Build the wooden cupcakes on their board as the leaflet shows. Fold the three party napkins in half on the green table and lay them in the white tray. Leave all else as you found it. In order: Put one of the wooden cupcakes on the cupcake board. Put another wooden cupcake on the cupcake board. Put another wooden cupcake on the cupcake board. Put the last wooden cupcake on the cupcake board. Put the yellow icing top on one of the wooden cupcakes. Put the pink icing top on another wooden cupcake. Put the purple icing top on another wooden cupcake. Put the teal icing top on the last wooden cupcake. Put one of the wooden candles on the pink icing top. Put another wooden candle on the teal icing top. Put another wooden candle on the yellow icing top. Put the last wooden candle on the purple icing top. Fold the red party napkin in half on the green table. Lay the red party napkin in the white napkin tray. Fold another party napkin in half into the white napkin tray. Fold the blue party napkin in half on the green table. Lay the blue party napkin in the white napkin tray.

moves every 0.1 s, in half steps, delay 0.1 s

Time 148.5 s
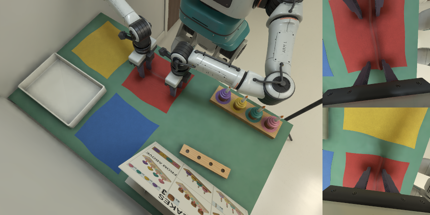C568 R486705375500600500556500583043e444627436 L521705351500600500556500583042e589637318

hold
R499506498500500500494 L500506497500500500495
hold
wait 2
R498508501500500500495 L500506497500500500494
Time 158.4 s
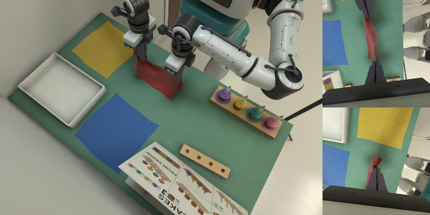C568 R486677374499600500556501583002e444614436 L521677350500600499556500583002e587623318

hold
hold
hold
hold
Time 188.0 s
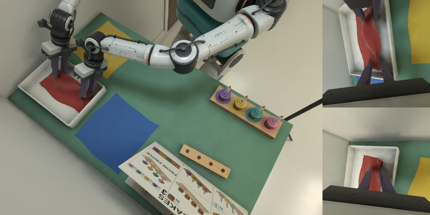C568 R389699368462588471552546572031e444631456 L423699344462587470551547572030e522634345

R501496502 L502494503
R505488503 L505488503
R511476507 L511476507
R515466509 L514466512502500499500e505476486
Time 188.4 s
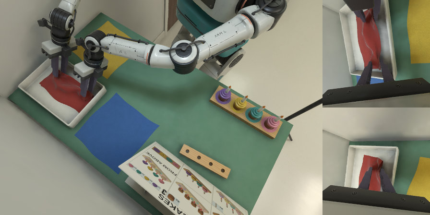C568 R390698369462587471551547572031e444630458 L424698344461587470551547572030e522633344

R520454512503498498500 L521456514503498498500
R528448513505496496500 L529448515505496496500
R531446511506496495500 L534448517506496495500
R535452509509496493500 L538450516509494493500
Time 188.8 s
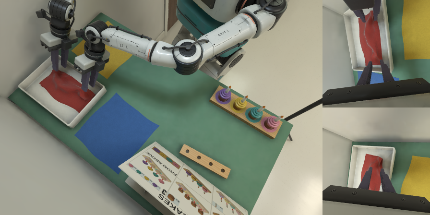C568 R394688371463588471551545573031e443625462 L428689347463588471550545574030e524628340

R539460508513492490500 L545458516511494489500
R548468506514490489500 L552468515513492487500
R552474505515490486500 L556476517515490486500
R551480506515492486500 L558482516515490486500
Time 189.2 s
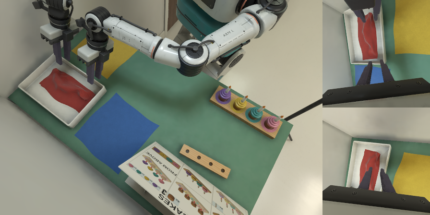C568 R402680373469592476550537578031e443619461 L437680350469592476550537578030e527624336

R543488507513494487500e506492488 L549486515513492487500e512488486
R535492503510494490500e506488488 L540492512510494490500
R524496502507496492500 L528496506507496492500
R516496500505496496500 L516498505505498494500
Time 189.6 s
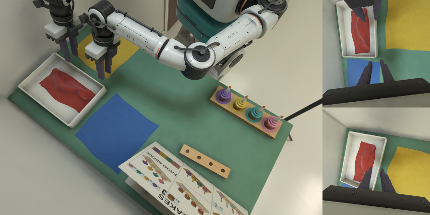C568 R413676374480597484548524585031e444616457 L449676354480597484547524585030e530622332

R507498499503498498500 L507498502502498496500
hold
hold
hold
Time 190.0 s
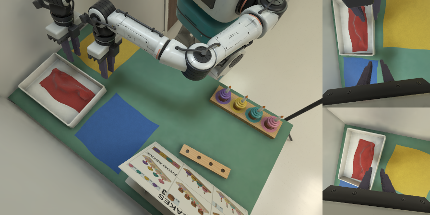C568 R415675374482597486547520586031e445616456 L451675355483597486546521586030e530621332

B498500496
B494500482
R500500503 L500500503 B487500464
R499500506 B482501449
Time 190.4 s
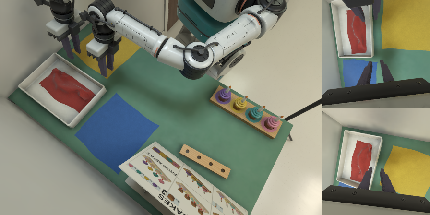C568 R414676380482597487550520584031e446616459 L450676359482598487549521585030e528621333

R499498506 B479501442
L500500500 B479501441
R500500500 B482501448
B487501461
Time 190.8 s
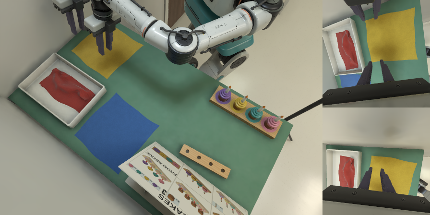C568 R414675409480597490562521576031e458616483 L446676382481597489562521576030e519622345

R500502497 B493500480
R501502494
L500500497
L500500497
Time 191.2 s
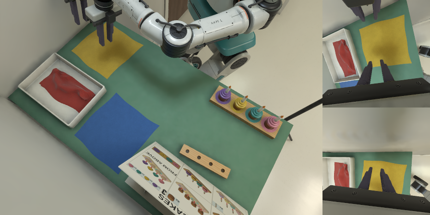C568 R415676422479597491567521571031e465616494 L445676393480597490567521571030e515622351

hold
hold
hold
R503506500500498497532 L506506498500500497532
R506514501501498494500 L513514497502498496500
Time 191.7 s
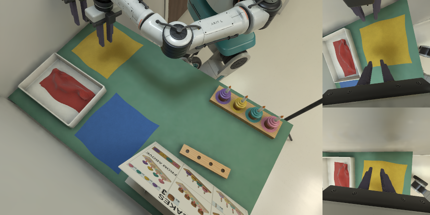C568 R415676421479597491567521571031e465616493 L445675393480597491567521571030e515622351

R512528499503496490500 L520528500504496492500
R520540497506494488500 L526540500506494488500
R525550496506494485500 L528550501506494485500
R525554496506494485500 L528554501508494484500
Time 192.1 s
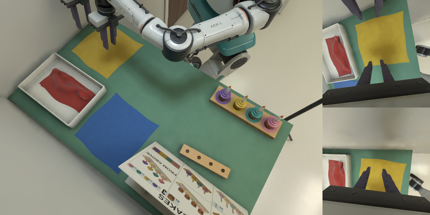C568 R418681421486599493566514573056e465618491 L449681393486599493566515574030e516625349

R522558498507494487500 L525558503506496485500
R519558498507496489500 L522560503506496488500
R513556500505498491500 L516558505505498491500
R508552501502498493500 L511550501505498494500
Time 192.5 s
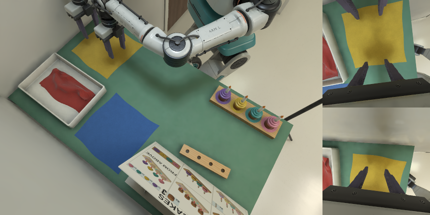C568 R422694421496600498564504576063e465624485 L455694393497600497565504576062e516632349

R506538501502500496500 L507536502
R503524500502500499500 L501524502502500499500
R500510500 L500510500
hold
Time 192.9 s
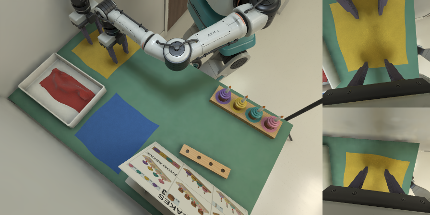C568 R424702421500600500564500577063e466629483 L457702394500600500564500577062e517637349

hold
hold
R500504500 L500504500
R500510500 L500512500
R500516500 L500516500
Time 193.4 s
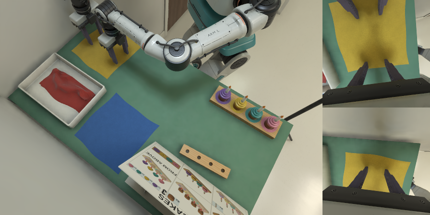C568 R424703421500600500564500577063e466629483 L457703394500600500564500577062e517637349

R500516497 L498516501
R502512499 L498512501
R500510500500500500497 L501512502
R500510500502500499490
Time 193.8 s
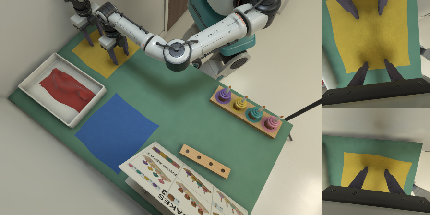C568 R424705421500600500564500577063e466630483 L457705394500600500564500577062e517639349

R500508500500500500497 L500510500
R500508500500500500490 L500508500
R500508500500500500490
R499508498500500500509
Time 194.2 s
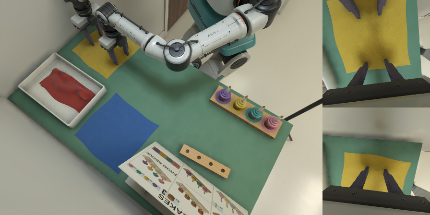C568 R424705421500600500564500577056e466630482 L457705394500600500564500577062e517639350

hold
R500506500 L500508500500500500495
R500506500500500500504
hold
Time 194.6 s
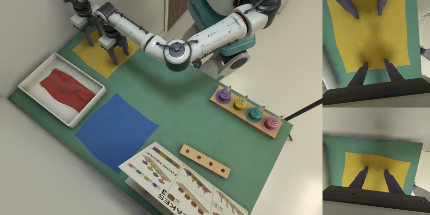C568 R424705421500600500564500577062e466630482 L457705394500600500564500577062e517639349

hold
R501508502
hold
R500508500500500500494 L500508500500498500494
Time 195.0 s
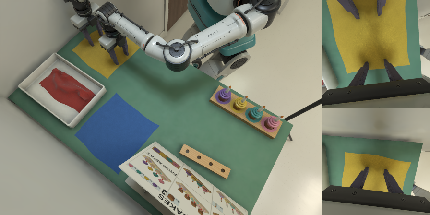C568 R424705421500600500564500577058e466630482 L457705394500600500564500577058e517639350

hold
R500506500
hold
R500506500500500500495 L500508500500500500495
hold
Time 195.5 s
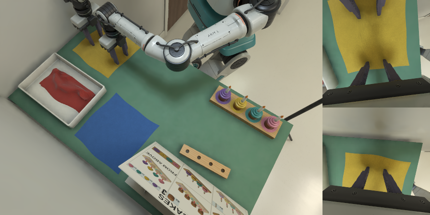C568 R424705421500600500564500577052e466630482 L457705394500600500564500577052e517639350

R499508498
hold
R500506500500500500494 L499508498500500500494
hold
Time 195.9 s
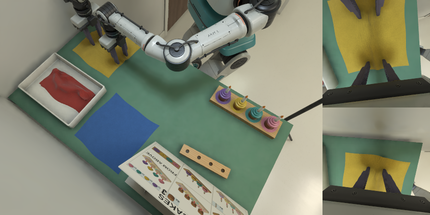C568 R424705421500600500564500577048e466630482 L457705394500600500564500577048e517639350

R500508500 L499508498
hold
R500508500500500500495 L499508498500500500495
hold
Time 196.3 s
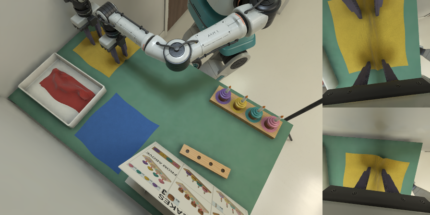C568 R424705421500600500564500577038e466630482 L457705394500600500564500577038e517639350

L499508498500500500497
R499506498
R499506498499500498494 L499510498500500500496
hold
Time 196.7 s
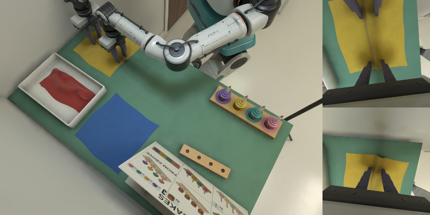C568 R424705421500600500564500577032e466630482 L457705394500600500564500577033e517639350

L499508498
R500508500
R500508500500500500495 L499508498500500500494
hold
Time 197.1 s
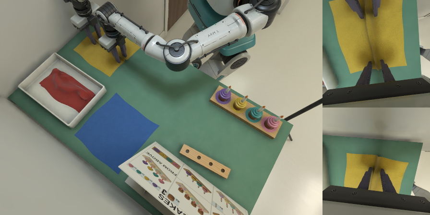C568 R424705421500600500564500577028e466630482 L457705394500600500564500577027e517639350

hold
hold
R497506500500500500494 L500510500500500500495
hold
hold
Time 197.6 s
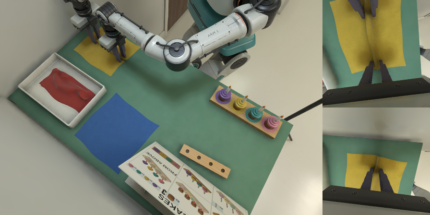C568 R424705421500600500564500577023e466630482 L457705394500600500564500577023e517639350

R500508500 L499508498
R500508500500500500495 L499508498500500500494
hold
R497506500
hold
R500508500500500500491 L499510498500498500491
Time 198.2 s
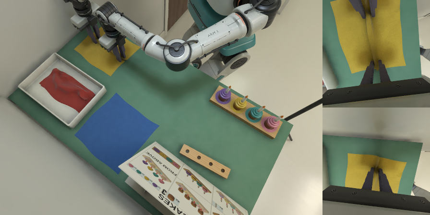C568 R424705421500600500564500577018e466630482 L457705394500600500564500577018e517639350

hold
L500508497500500500497
hold
R498508501500500500494
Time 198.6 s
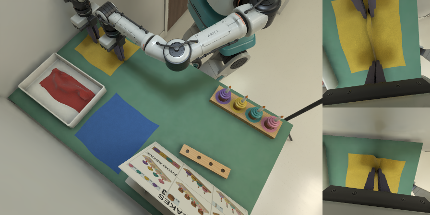C568 R424705421500600500564500577012e466630482 L456705394500600500564500577002e517639350

R498506501500500500494 L500510497
R497506500500502500495
R497508500500502500495
R497508500500500500500
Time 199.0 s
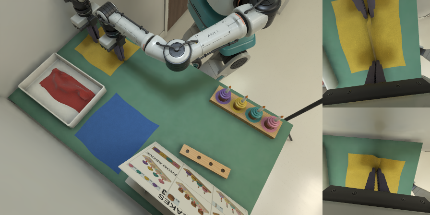C568 R424705421500600500564500577009e466630482 L456705394500600500564500577002e517639350

L500508497
hold
L500510497
hold
hold
R499506498
hold
hold
R498508501
L500508497
hold
L500510497
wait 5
L500508497
hold
L500510497
R499506498
hold
hold
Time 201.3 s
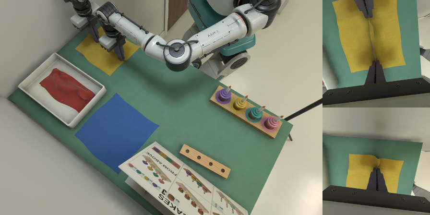C568 R424705421500600500564500577002e466630482 L456705394500600500564500577002e517639350

R498508501
L500508497
hold
L500510497
hold
R499506498
hold
R497508500
hold
L500508497
hold
L500510497
hold
R500506500
hold
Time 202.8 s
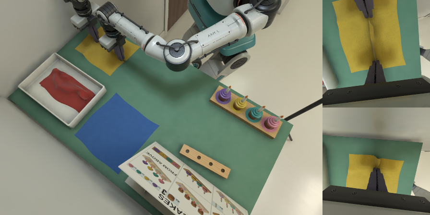C568 R424705421500600500564500577002e466630482 L456705394500600500564500577002e517639350

R497508500
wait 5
L500508497
hold
L500510497
R500506500
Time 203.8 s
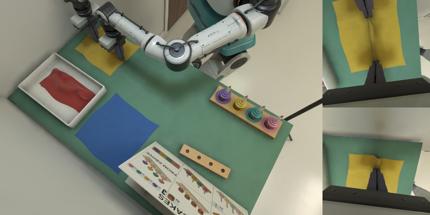C568 R424705421500600500564500577002e466630482 L456705394500600500564500577002e517639350

hold
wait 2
R497502500 L500506497
R497498500 L501502494499500498500
R496488498498500501500 L499490493497500500500
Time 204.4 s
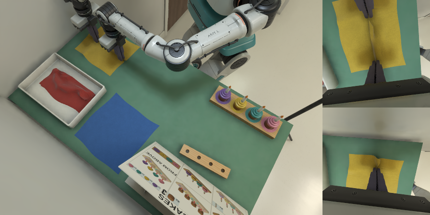C568 R424705421500600500564500577002e466630482 L456705394500600500564500577002e517639350

R496474498497500502500 L498478494497500502500
R495464497497500502500 L496466495497500502500
R494458495495500504500 L495458494495500504500
R491454492494500505500 L493454491494500505500
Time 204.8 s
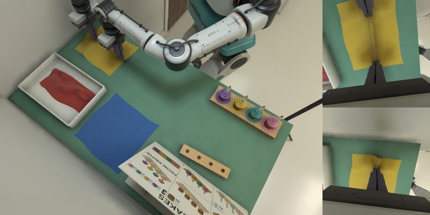C568 R423700420499600498564502577002e466628484 L456701393499600498564502577002e517637349

R490450490492500506500 L491450489492500506500
R489450486492500506500 L489450486491500507500
R485450484491500507500 L486450483491500507500
R483456478487500510500 L483454478489500509500
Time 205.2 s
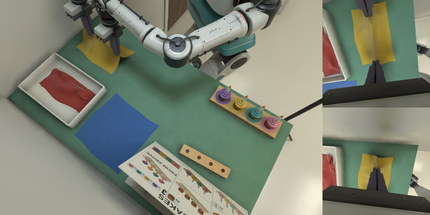C568 R421691418495600494564508577002e465623486 L454691391495600494564508577002e516631349

R477458474487500513500 L479460473486500511500
R475464471485500514500 L477464470483500514500
R473470468481500515500 L473470468481500515500
R471476467480500516500 L471476467481500515500e500474500
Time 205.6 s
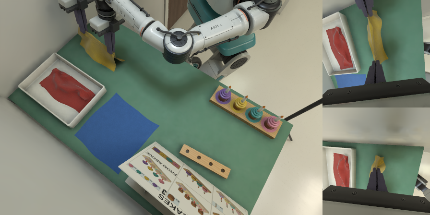C568 R417680412486598483562522575002e465620488 L450681385485597483562523575002e516625349

R473482468481500518500 L473482468481500515500
R478488472484500515500 L478488472483500514500
R481494479487500510500 L483494478486500511500
R487498487491500507500 L489496486491500507500
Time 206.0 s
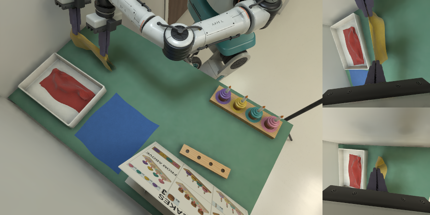C568 R411676405475592470559540571002e465620491 L444677378475592469559539571002e516621349

R494500492494500505500 L494498492494500505500
R498500497 L498500497
hold
hold
